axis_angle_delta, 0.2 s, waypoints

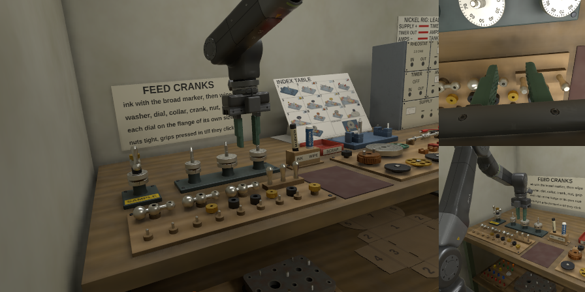R 637 121 978, 0 0 -100, 3 -100 0, 34. Camera 19 415 1129, 92 -32 -22, -35 -93 -8

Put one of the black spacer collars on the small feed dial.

position: -4.0 3.4 -1.7; rotation: 0.72 0.69 0.10 0.2
